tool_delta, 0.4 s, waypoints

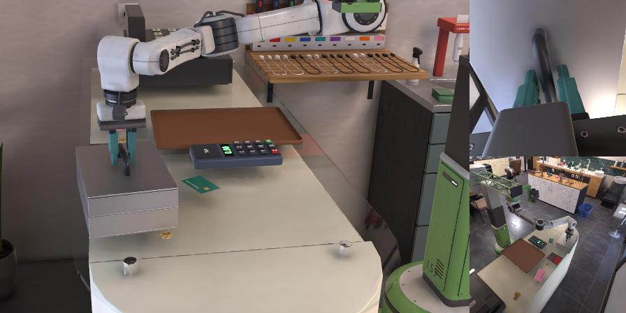R -225 546 1287, 0 100 0, 95 0 31, 25. Base. Camera 1660, 1 38 92, 100 -3 0

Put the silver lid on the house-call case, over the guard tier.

R500500473500500500540 B500500500
